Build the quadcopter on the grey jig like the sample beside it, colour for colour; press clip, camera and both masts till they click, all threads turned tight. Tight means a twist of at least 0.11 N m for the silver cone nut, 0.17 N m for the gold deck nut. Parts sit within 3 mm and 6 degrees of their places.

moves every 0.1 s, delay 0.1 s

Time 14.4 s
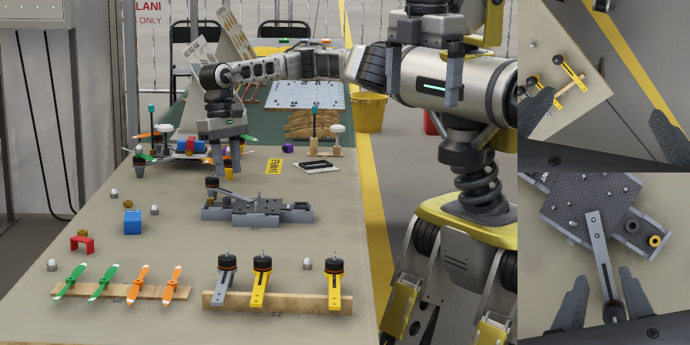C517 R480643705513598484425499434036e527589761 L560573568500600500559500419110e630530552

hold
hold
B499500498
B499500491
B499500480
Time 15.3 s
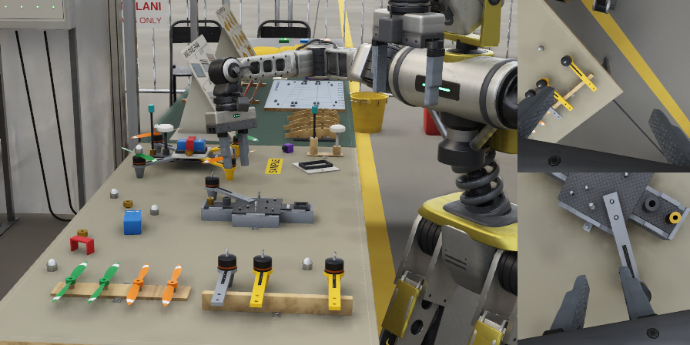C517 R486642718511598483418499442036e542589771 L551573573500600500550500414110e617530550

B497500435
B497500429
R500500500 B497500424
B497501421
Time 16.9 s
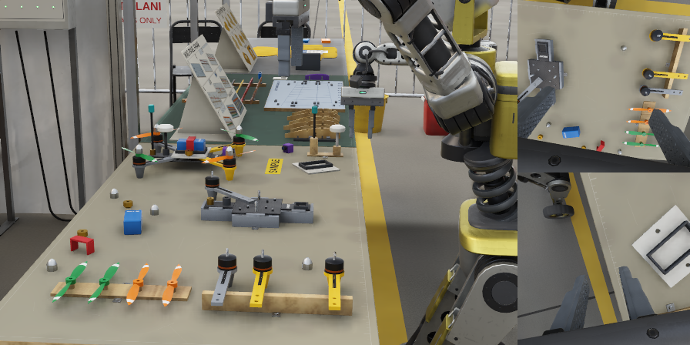C517 R564642784496598480401499513036e637589785 L512572634500600500478500402110e546530571

L500500499
hold
hold
hold
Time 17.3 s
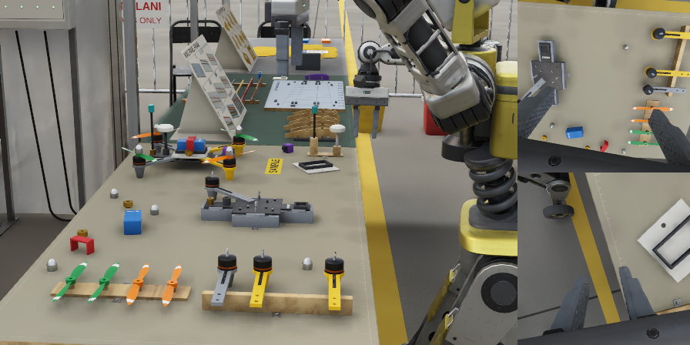C517 R565642785496598480401499515036e639589785 L512573635500600500476500403110e545530572

L503511492500493500500
L506523482500485500460e500517478
L508535472500477500460e498531467
L509543466500471500460e502538462
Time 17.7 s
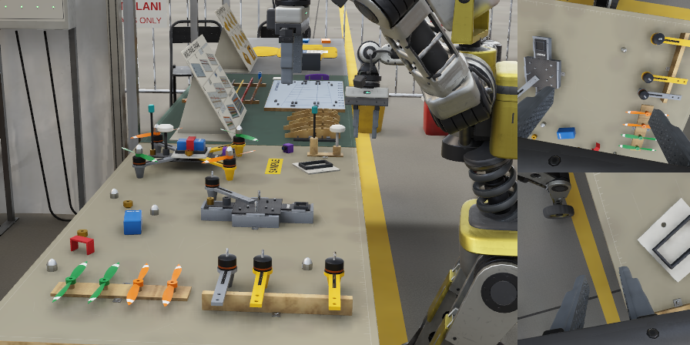C517 R565642785496598480401499515036e639589785 L513579630500600500491500400089e545537564

L511548463500467500462e507543460
L513550461500466500500e512548461
L513551460500465500500e516554463
L512552459500465499500
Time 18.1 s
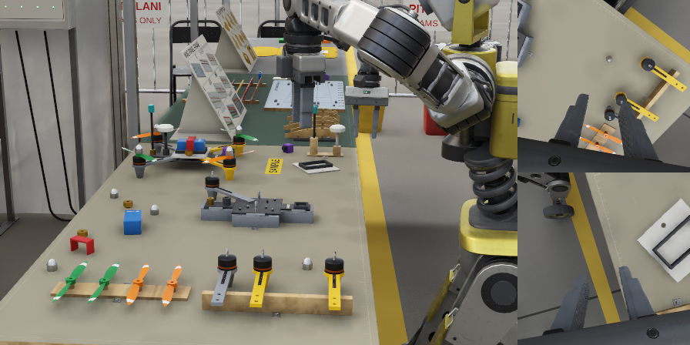C517 R565642785496598480401499515036e639589785 L518597616500600500532500405036e548552551

L512551460500465500500
L513551460499465500500
L513551460500465500500
L512551460500465500500e550548489
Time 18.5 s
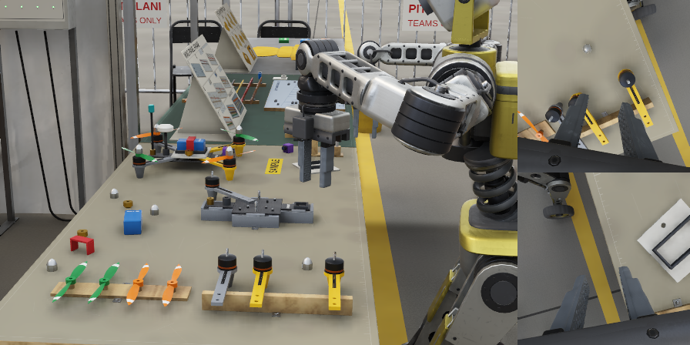C517 R565642785496598480401499515036e639589785 L524622597500600500579500439036e565585536

L512547463499467500500e551529493
L511543465499470500500e548517497
L508534472500476500500
L506525479500483500500
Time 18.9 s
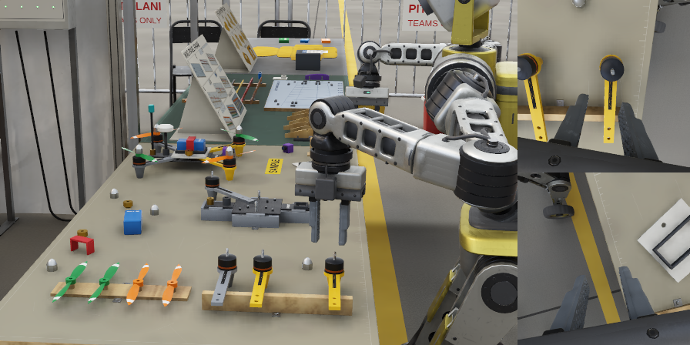C517 R565642785496598480401499515036e639589785 L529642581500600500598500481036e585594535

L503514489499491500500
L501505497
L500500500
hold
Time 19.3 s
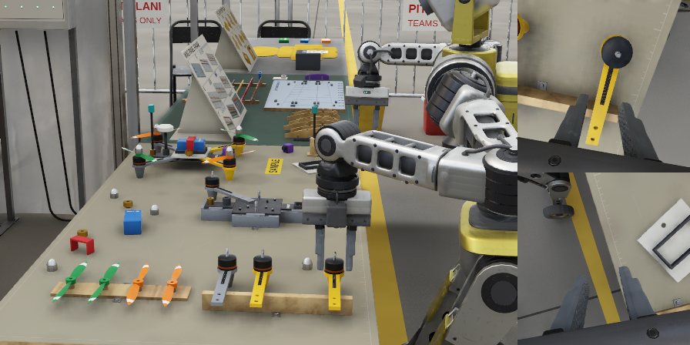C517 R565642785496598480401499515036e639589785 L530647577500600500600500493036e588595535

L500501500
L500508501
L500515501
L500518500
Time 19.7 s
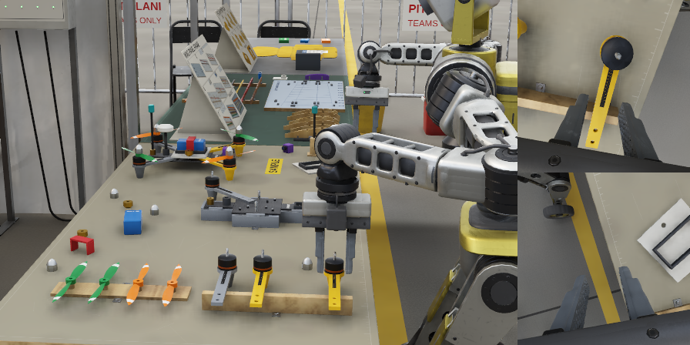C517 R565642785496598480401499515036e639589785 L530650578500600500600500493036e588594535

L500518500
L500516500
L500512500e498494499
L500506500
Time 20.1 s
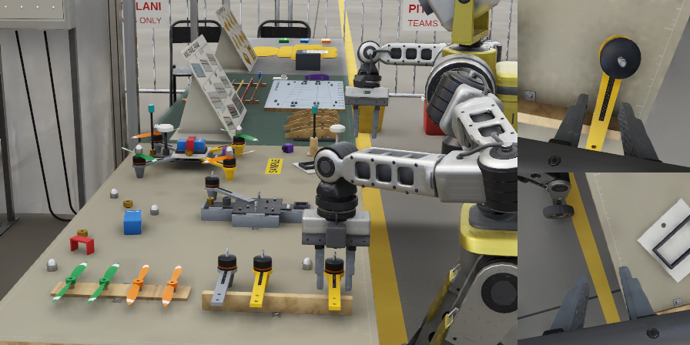C517 R565642785496598480401499515036e639589785 L530656577500600500600500493036e588593535

hold
hold
L500500500501500500464
hold
L500500500500500500500
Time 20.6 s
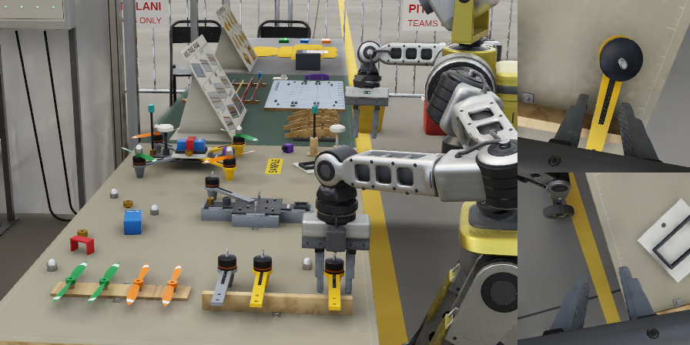C517 R565642785496598480401499515036e639588785 L530657578500600500600500493031e587592535

hold
hold
hold
L499488505500504500500
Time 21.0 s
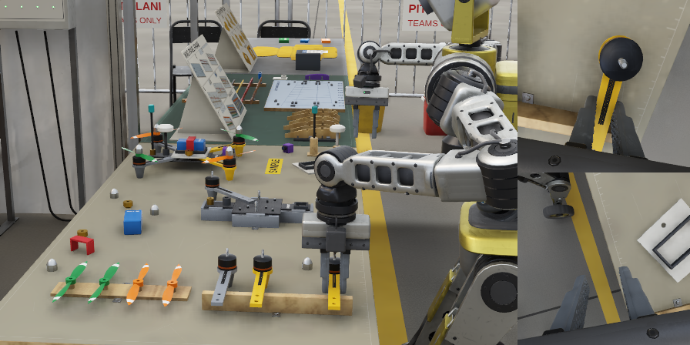C517 R565642785496598480401499515036e639588785 L530657578500600500600500493018e587592535

L498478513500510500500
L494479532500523500500
L490486550500537500500
L488489560500546500500
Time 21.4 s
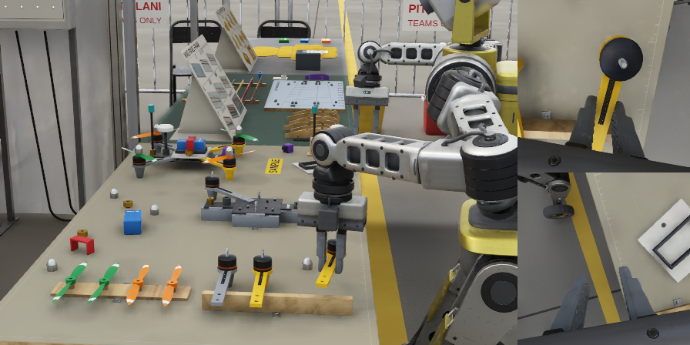C517 R565642785496598480401499515036e639588785 L528649590500600500592500461018e573587535

L489491565500549500500
L489494567501550500500
L488498567501551499500
L488500567501551499500
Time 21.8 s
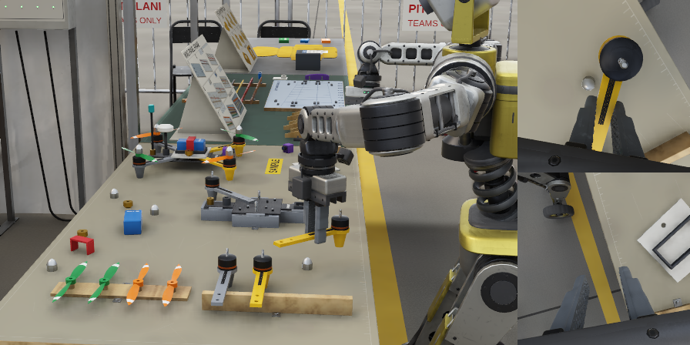C517 R565642785496598480401499515036e639588785 L523647614500600499550500413018e546577544

L488501568501551500500
L487501568501550500500
L487501567501550500500e464494565
L488501562501547500500
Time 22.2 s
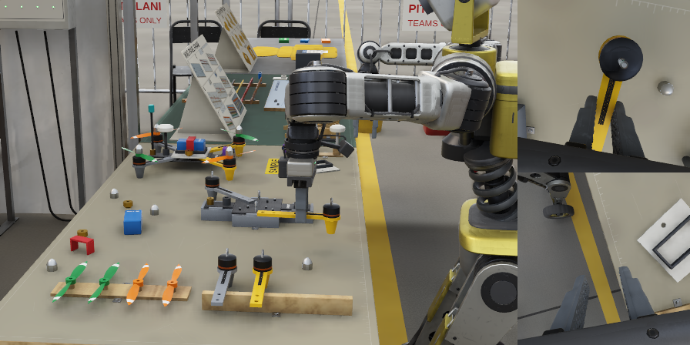C517 R565642785496598480401499515036e639589785 L517648646500600499468499405018e517571578

L490501555501542500500
L492505543501532500500
L494510530501522501500
L496508515501512501500
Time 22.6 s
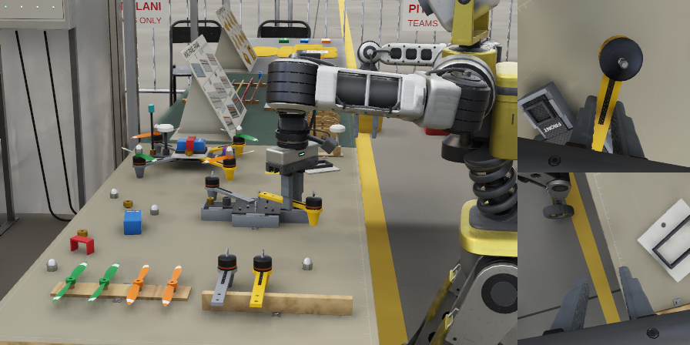C517 R565642785496598480401499515036e639589785 L514649664500600500429500429018e512572594

L498503505
hold
hold
L500505499
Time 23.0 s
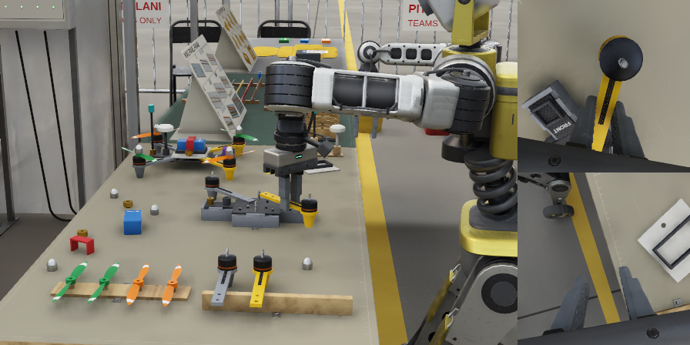C517 R565642785496598480401499515036e639589785 L514651667500600500424500435018e511574598

L500511499499500499500
L500513499
L500512500
L500509500
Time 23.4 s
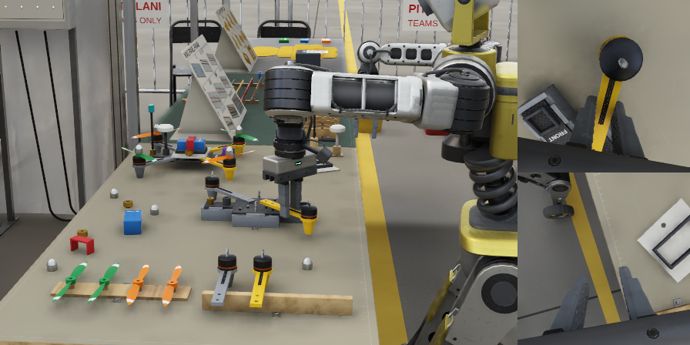C517 R565642785496598480401499515036e639589785 L514656666501600499424500435018e511576599

L500507500
hold
hold
L500501500500500500518
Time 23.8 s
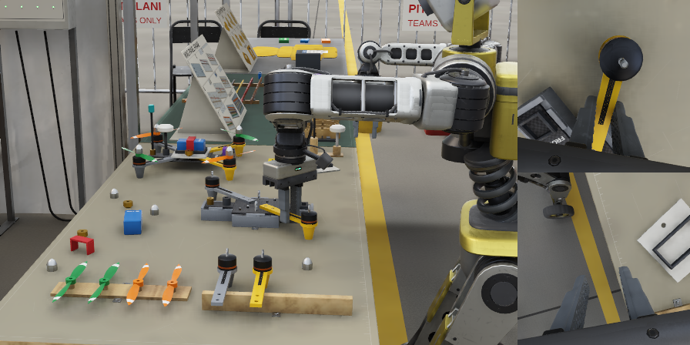C517 R565642785496598480401499515036e639589785 L514657666501600500424500435018e511577599

hold
hold
hold
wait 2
L500488499500499500500
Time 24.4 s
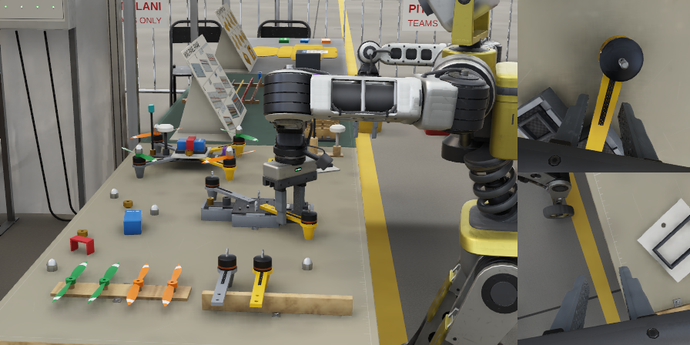C517 R565642785496598480401499515036e639589785 L514658667501600500424500435036e511578599

L499475495500496500500
L496471480501485500500e506481474
L493474463503472500500e512483456
L491483450503462499500e518491443
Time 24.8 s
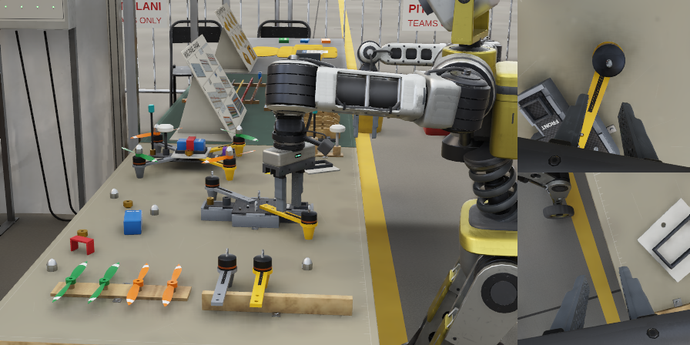C517 R565642785496598480401499515036e639589785 L512648661500600501435501424036e512573594

L491491444503457498500e525499438
L490495442504455497500e532503439
L490496442504455497500
L489496442503455496500
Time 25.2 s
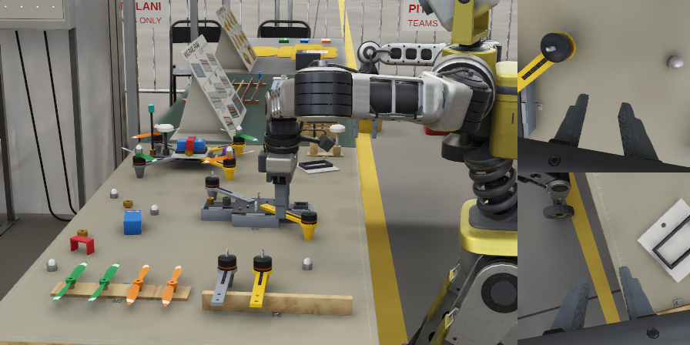C517 R565642785496598480401499515036e639589785 L508644637501600507494507400036e523571568

L490496442503455495500
L489496441503455495500
L489496441503455494500
L489497442503456493500
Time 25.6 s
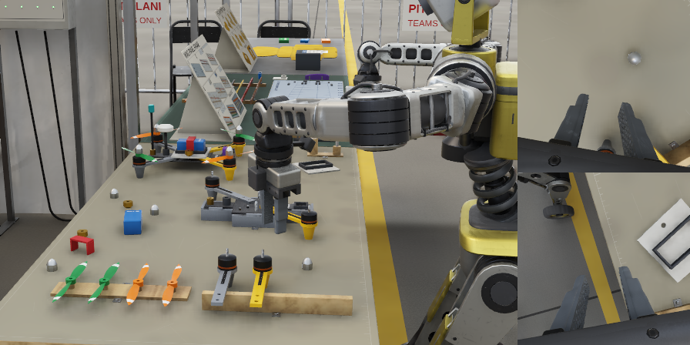C517 R565642785496598480401499515036e639589785 L504642609501599514564510424036e547578544

L490499443502457493500
L491504447502460493500
L492510454502465493500
L494513464502472495500
